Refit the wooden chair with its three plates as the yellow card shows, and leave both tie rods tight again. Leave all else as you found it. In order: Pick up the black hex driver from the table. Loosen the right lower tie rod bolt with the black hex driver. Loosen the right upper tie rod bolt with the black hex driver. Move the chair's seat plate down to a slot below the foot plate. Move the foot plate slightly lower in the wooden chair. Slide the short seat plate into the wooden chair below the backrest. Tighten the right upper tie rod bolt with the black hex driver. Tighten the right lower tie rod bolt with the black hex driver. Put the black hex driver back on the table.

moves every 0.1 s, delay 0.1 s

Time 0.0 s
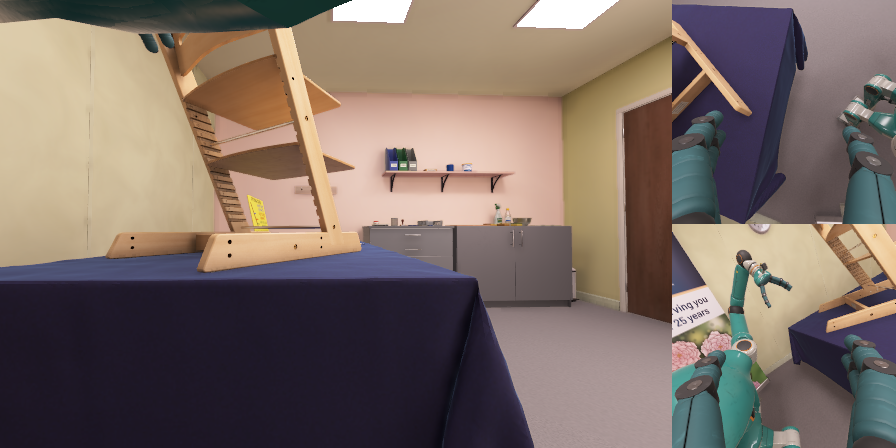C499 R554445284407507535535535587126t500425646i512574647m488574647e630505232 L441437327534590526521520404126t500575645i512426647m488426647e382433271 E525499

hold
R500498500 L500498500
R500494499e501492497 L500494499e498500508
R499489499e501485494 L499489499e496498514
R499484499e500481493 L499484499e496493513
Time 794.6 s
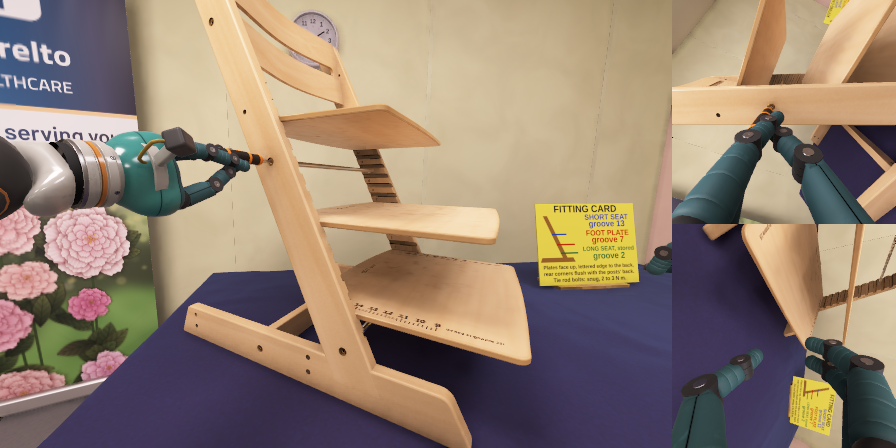C509 R596531323474550583484413547046t500468645i512531647m488531646e639464216 L464496347547497588532594486000t500487647i512492655m488464657e391529245 E500509

Lt500468472i500497501
L501499504505502508500
L500500504508502514500t500466470i500495501
L499500505509502517500i500498500
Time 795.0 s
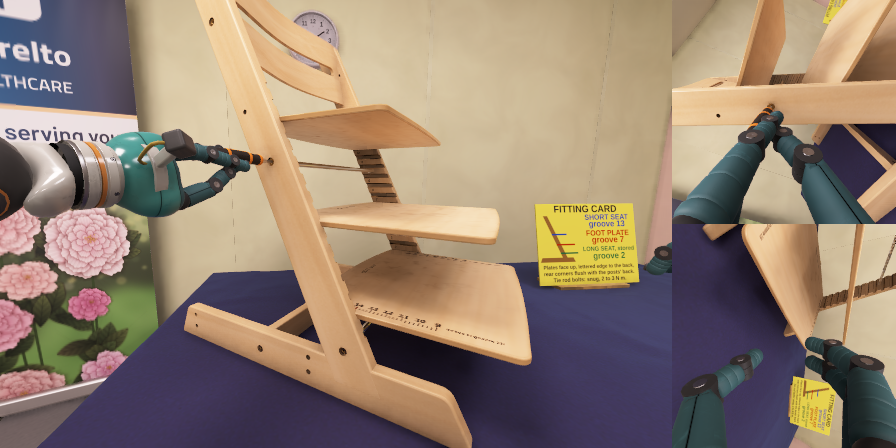C509 R596531323474550583484413547046t500468645i512531647m488531646e639464216 L464496347547496588530595488000t500487647i512491656m488464657e391529245 E500509

L500499504509502517500t500469473
L501499503507502513500t500467470
L503498502503502507500i500495501
hold
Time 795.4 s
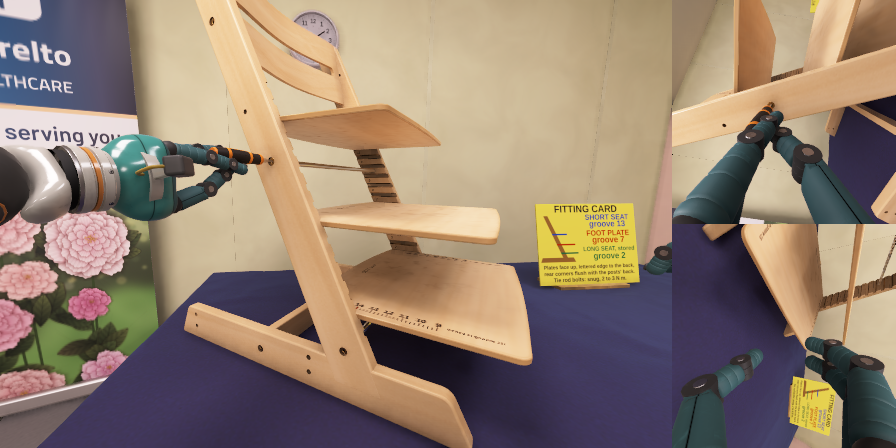C509 R596531323474550583484413547046t500468645i512531647m488531646e639464216 L462497348547496588510600500000t500486646i512491656m488466658e387525244 E500509

hold
L506497501496503496500i500494501
L508496500494502490500
L508496500495502492500t500468471
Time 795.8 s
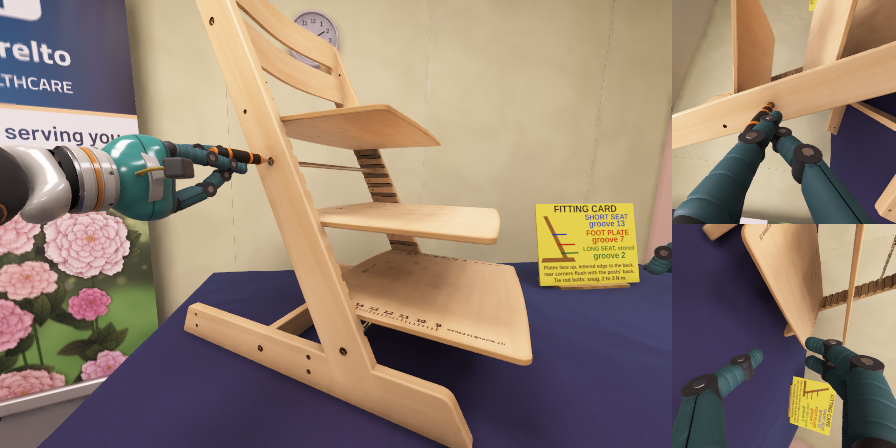C509 R596531323474550583484413547046t500468645i512531647m488531646e639464216 L462497348547496588511599499000t500486646i512490656m488467658e387525245 E500509

Li500493501
Li500492501
hold
Li500490501
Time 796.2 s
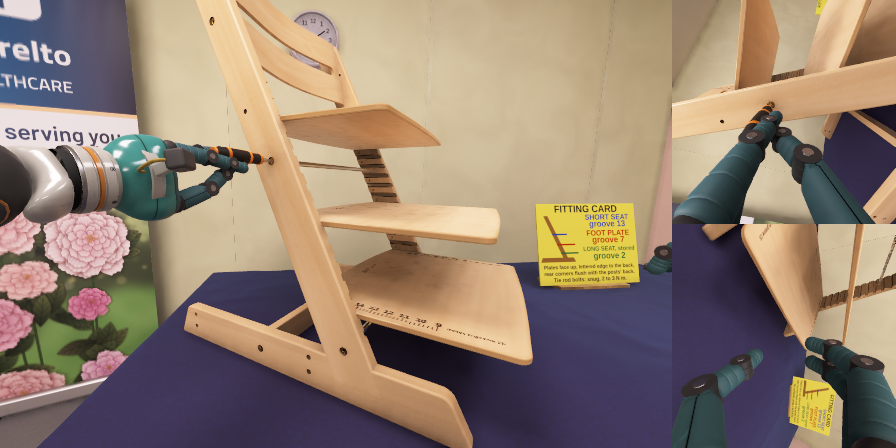C509 R596531323474550583484413547046t500468645i512531647m488531646e639463216 L463497348547496588518598495000t500486646i512490656m488467658e389527244 E500509

L506497500
L506498500
L506498500t500466474i500490501
hold
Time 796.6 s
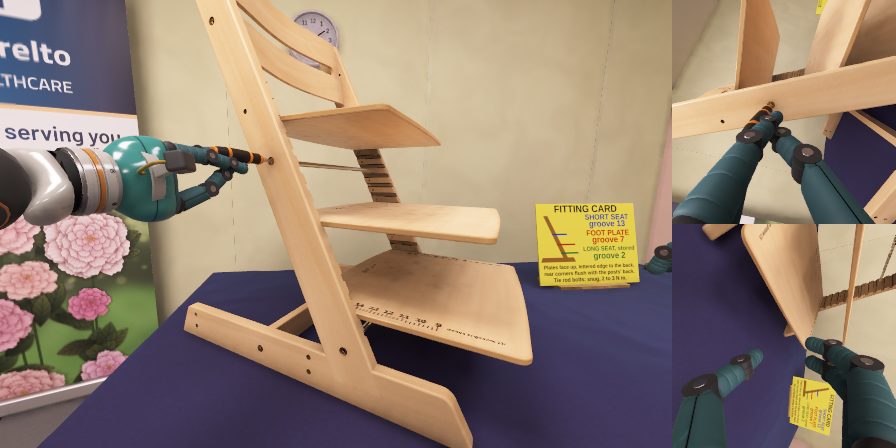C509 R596531323474550583484413547046t500468645i512531647m488531646e639463216 L463497348547495588518598496000t500485645i512491656m488467658e389528244 E500509

Lt500467474
Lt500470476
Lt500485486i500487502m500539493
Lt500502497i500477502m500480498
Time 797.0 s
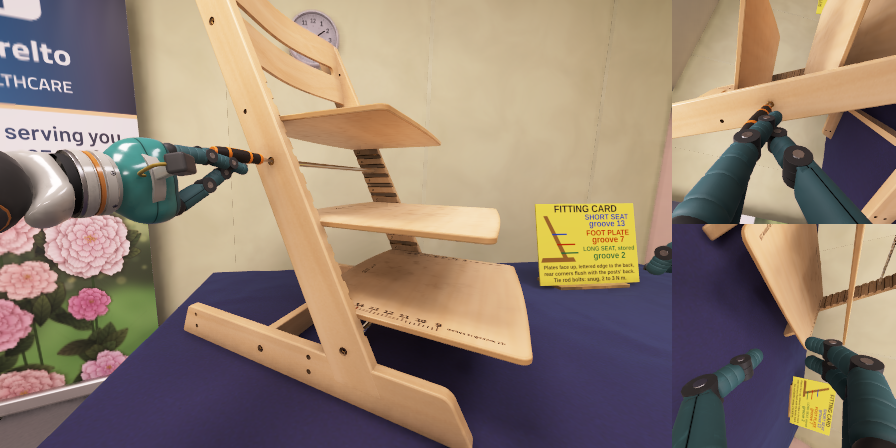C509 R596531323474550583484413547046t500468645i512531647m488531646e639464216 L463497348546495588518598496000t500483646i512490656m488466658e390528244 E500509

Lt500509499i500475502m500474496
Lm500474495
Lt500506501i500485502m500490498
Lt500504502i500488501m500490497
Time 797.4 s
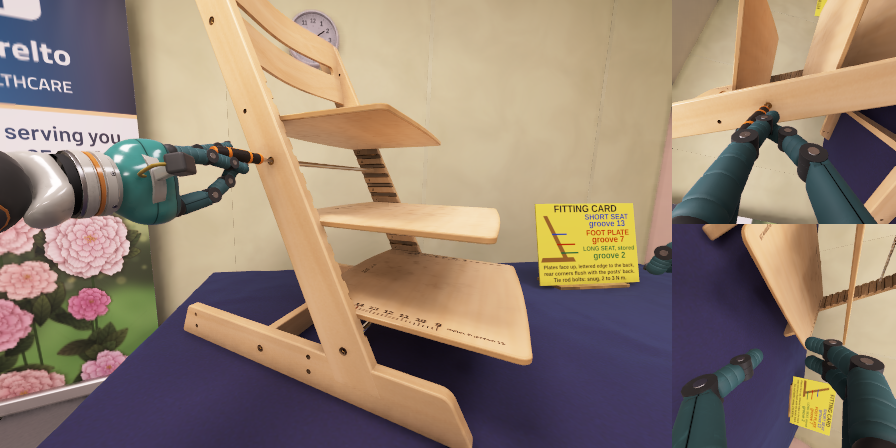C509 R596531323474550583484413547046t500468645i512531647m488531646e639463216 L463498348548496588518598495004t500488644i512487656m488447656e389527244 E500509

Lm500490497
Lt500501502i500489501m500489497
Lt500501501
Li500489500
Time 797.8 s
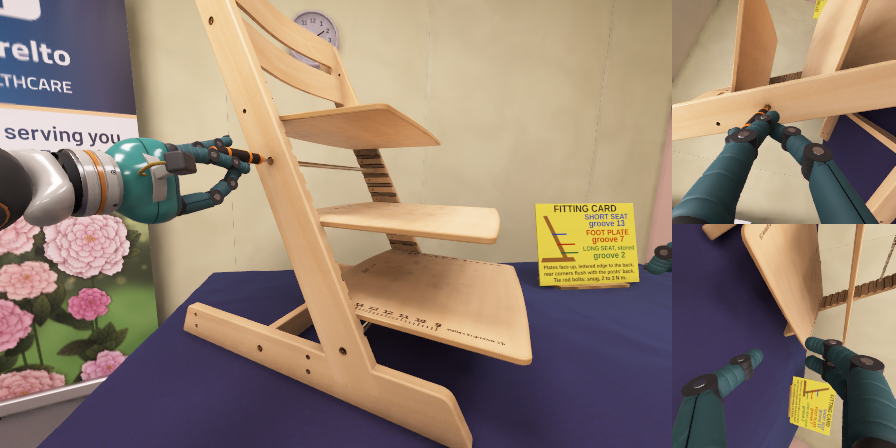C509 R596531323474550583484413547046t500468645i512531647m488531646e639463216 L464498347549496587518598494010t500491645i512487656m488441654e388526244 E500509

Lt500501500i500489500m500496499
Li500489499
Li500489499
Li500489499
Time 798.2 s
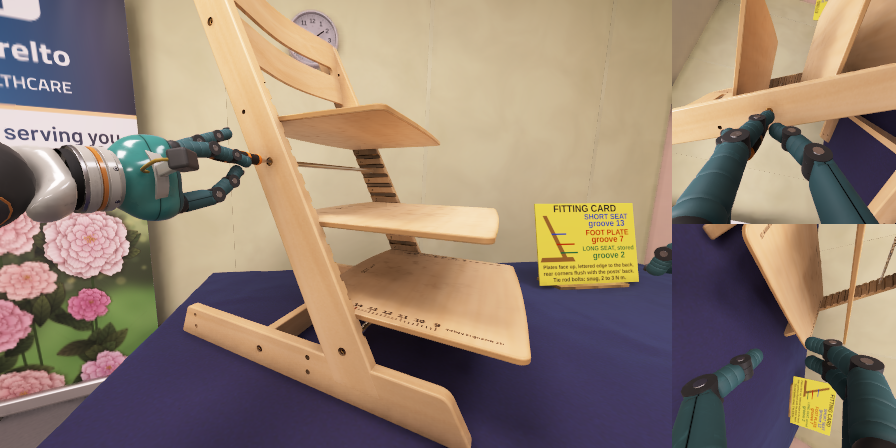C509 R596531323474550583484413547046t500468645i512531647m488531646e639464216 L464497347549496587518598494017t500492646i512480656m488435652e388526245 E500509

L496494501i500489498
L494491501i500489498
L494492501500499500500
Lt500501499i500490497
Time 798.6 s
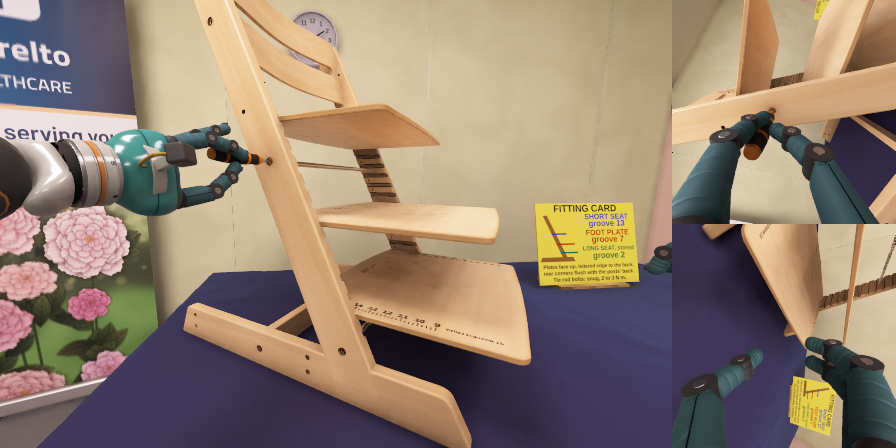C509 R596531323474550583484413547046t500468645i512531647m488531646e639464216 L464495347549496587517598495021t500493646i512475653m488434652e387525245 E500509

Lt500502498i500489497
Lt500502498i500488497
Li500481498
Li500488501
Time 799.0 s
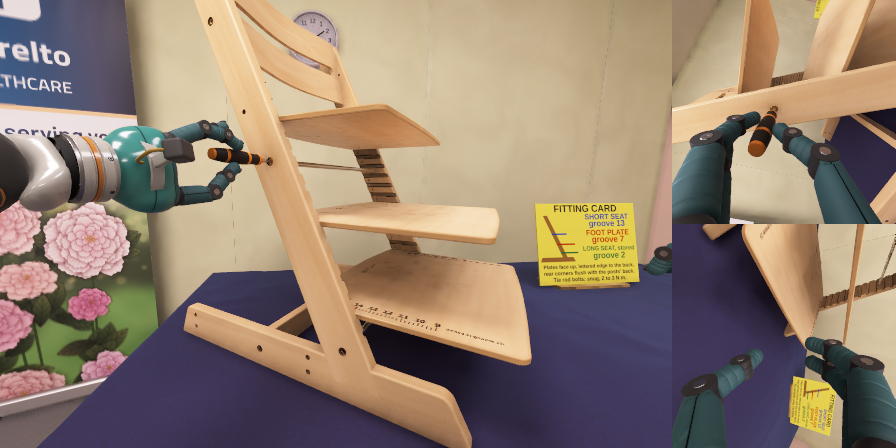C509 R596531323474550583484413547046t500468645i512531647m488531646e639464216 L463495348548497587517598494030t500496646i512464650m488434652e387524245 E500509

Lt500507500i500492497m500490495
Lt500510497i500499497
Lt500510497i500500497
Lt500507498m500495497
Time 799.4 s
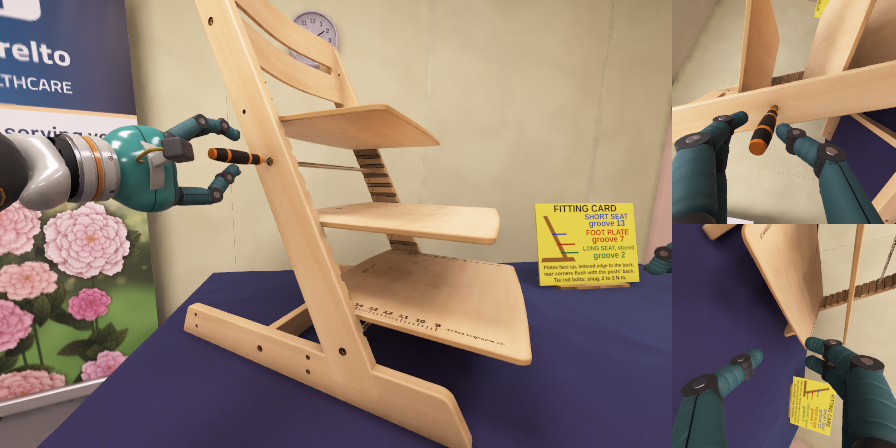C509 R596531323474550583484413547046t500468645i512531647m488531646e639464216 L463495348548497588517598494044t500502645i512453648m488429649e387524245 E500509

Lt500502500m500500499
Lt500499501m500502499
Lm500504500
Lm500506501
Lm500508501
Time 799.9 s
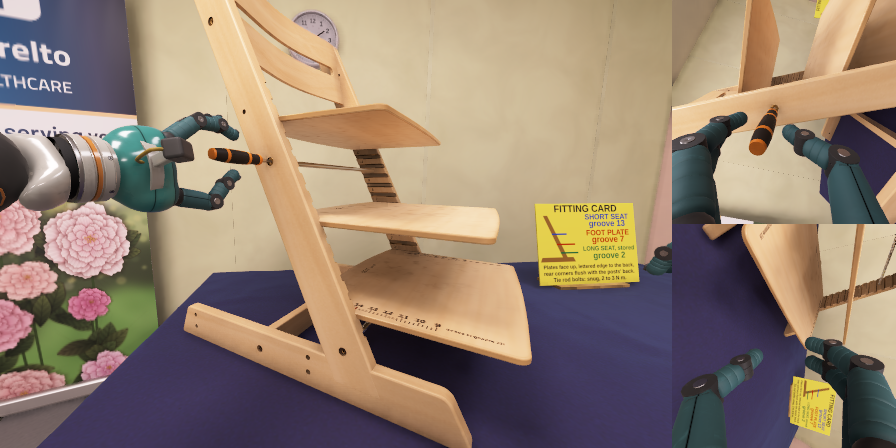C509 R596531323474550583484413547046t500468645i512531647m488531646e639464216 L463495348548497588517598494050t500507643i512452647m488427647e387524245 E500509

Lm500508501
Lm500508500
Lm500508500
Lm500508500
